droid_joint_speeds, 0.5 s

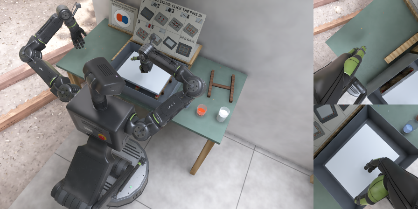R joints 136 31 -100 112 117 -73 161, 387 5 1009, 12 76 -64, 31 -63 -71, 78, tips 15 1 125, 24 94 125, 6 93 125, -10 40 64, -21 40 58. L joints 127 77 -91 99 115 -107 119, 388 342 1012, 9 -78 -61, -15 -62 77, 28, tips 56 -103 74, 27 -143 97, 4 -150 106, -17 -145 98, -40 -123 85. Torso joints 235. Base. Camera -415 -460 2002, 51 21 -84, 46 -89 6

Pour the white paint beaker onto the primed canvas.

[0.10, 0.78, -0.06, 0.39, -0.25, -0.15, -0.48, 0.17, 0.000, 0.000, 0.000, 0.000, 0.000, 0.000, 0.000, 0.000, 0.000, 0.000, 0.000, 0.000, 0.002, -0.002, 0.001, 0.00, 0.00, 0.00, 0.00, 0.00, 0.00, -0.01, 0.70, 0.000, 0.000, 0.000, 0.000, 0.000, 0.000, 0.000, 0.000, 0.000, 0.000, 0.000, 0.000, 0.000, 0.000, 0.000, 0.001, 0.000, 0.000, 0.000]
